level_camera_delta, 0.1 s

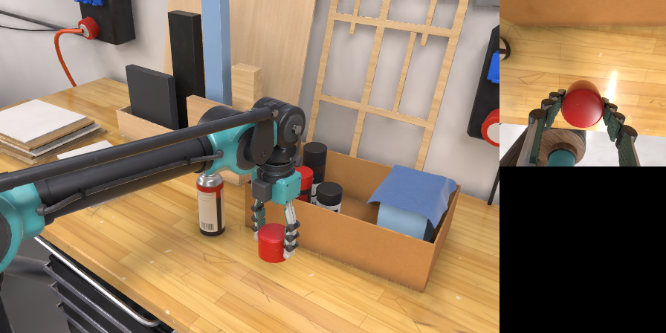R 46 582 723, 0 100 0, 71 0 -70, 64. Camera 714, 0 50 87, 100 0 0

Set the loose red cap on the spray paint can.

R476465537501495500494
